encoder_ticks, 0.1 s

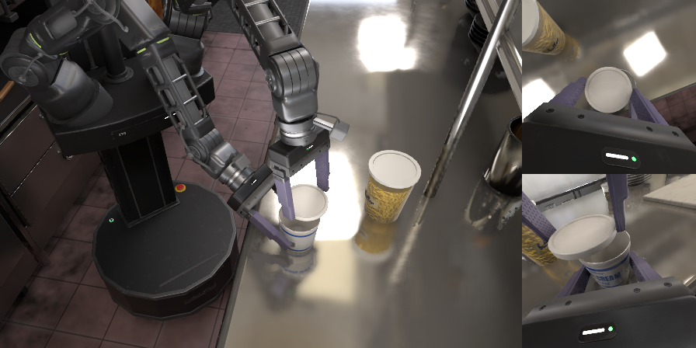R joints -51 64 -33 101 10 -32 8, 686 105 33, 85 31 -42, 34 -94 0, 76. L joints -23 49 -19 61 -11 63 23, 683 126 116, 21 4 -98, 18 -98 0, 90. Torso joints 595. Camera 1074 -244 728, -58 39 -72, 56 83 -1
1464,2777,1676,3193,2156,1679,2140,76,1787,2608,1827,2747,1928,2769,2310,90,595

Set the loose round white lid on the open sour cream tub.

1465,2776,1677,3193,2155,1677,2141,74,1782,2638,1831,2712,1931,2776,2323,87,595
